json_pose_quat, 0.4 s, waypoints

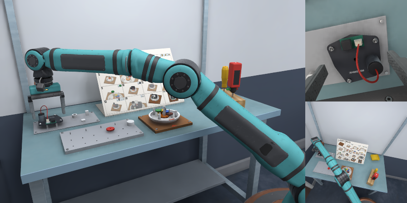R 1067 75 55, 1 1 -100, 70 71 1, 103. Base. Camera 369 840 410, 29 -90 -32, -95 -30 -3
{"arm": {"position": [1.067, 0.075, 0.055], "rotation": [0.001, 0.379, 0.926, 0.004], "gripper": 0.103}, "base": [0.000, 0.000, 0.000]}

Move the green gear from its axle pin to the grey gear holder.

{"arm": {"position": [1.034, 0.068, 0.121], "rotation": [0.002, 0.379, 0.926, 0.005]}}
